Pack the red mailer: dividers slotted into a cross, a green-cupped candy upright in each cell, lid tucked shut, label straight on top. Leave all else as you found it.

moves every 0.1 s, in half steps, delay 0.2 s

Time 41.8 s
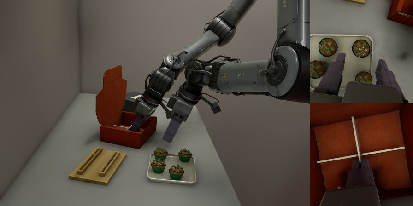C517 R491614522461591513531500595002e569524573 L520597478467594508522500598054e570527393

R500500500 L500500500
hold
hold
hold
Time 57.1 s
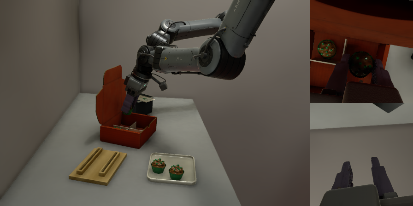C517 R503572603491562578402506483034e583518599 L483597535468594510530500595040e546531453

hold
hold
hold
L500500498
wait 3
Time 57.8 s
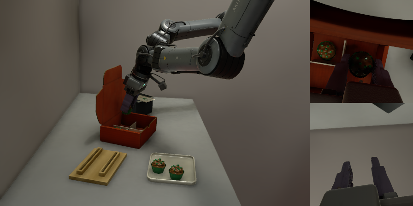C517 R503572603491562578402506483034e583518599 L483597535468594510530500595040e547531453

L498514500
L498530502
L497546504
R500500500 L497556504
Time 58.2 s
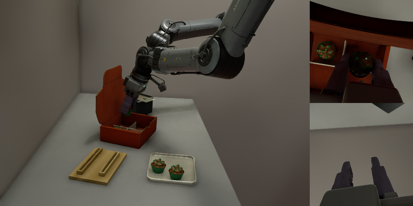C517 R503572603491562578402506483034e583518599 L483600535468594510530500595040e547531454

L498556500
L500544500
L500528500
L500516500500502500507
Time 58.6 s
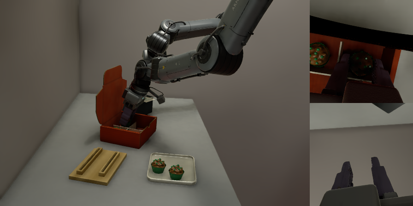C517 R504572603491562578402506483034e583518599 L482612535468594510530500595040e546530458

hold
hold
hold
hold
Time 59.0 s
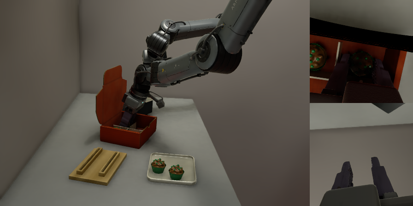C517 R503572603491562578402506483034e583518599 L482614535468594511531500595041e546529459

hold
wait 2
L500490500
L500478500
L500460500
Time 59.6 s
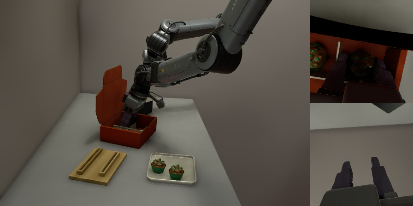C517 R503572603491562578402506483034e583518599 L482613535468594511531500595047e546529458

L500442498500500500506
L507438485
L513446468500498500500
L525468443
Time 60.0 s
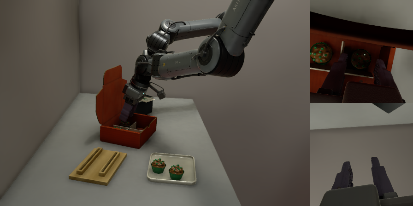C517 R503572603491562578402506483034e583518599 L483602534468594511531500595047e548531453

L535486423500498500500
L543498412500496500500
L543500410500496500500
L543502410500496500500
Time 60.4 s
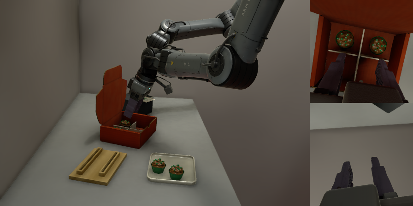C517 R503572603491562578402506483034e583518599 L490597518467594510529500596053e554535436

L541502409e533496408
L543502410498496500500e535490410
L541500409e542484418
L543502412500498500500
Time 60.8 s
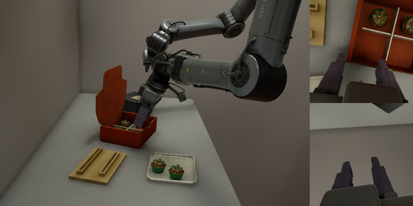C517 R503572603491562578402506483034e583518599 L500597498467594509527500596053e562534416

L543502410500496500500
L543502408
L541500411500496500500
L540500415
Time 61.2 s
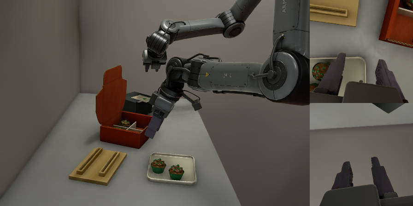C517 R503572603491562578402506483034e583517599 L509597478467594509525500597053e574529398

L537502421500498500500
L528502440
L516500462498498500500
L507500483
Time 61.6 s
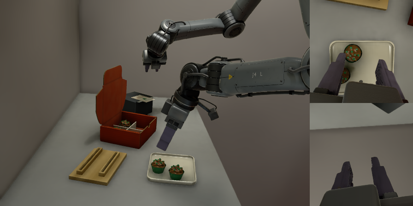C517 R504572603491562578402506483034e583517599 L518597461467594508523499597053e586520386

hold
hold
hold
L494512501
L485524504
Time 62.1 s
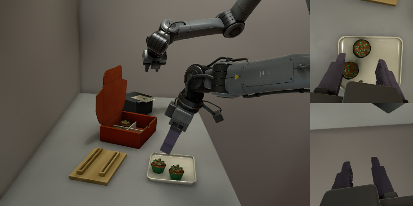C517 R504572603491562578402506483034e583517599 L518597459467594507522500597053e586519385

L479540507e491516521
L477552506e486520524
L483552503
L491546503
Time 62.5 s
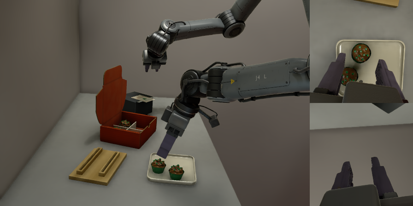C517 R504572603491562578402506483034e583517599 L515604460467594507522500597053e584523389

L498534502
L498520500
L500510498
hold
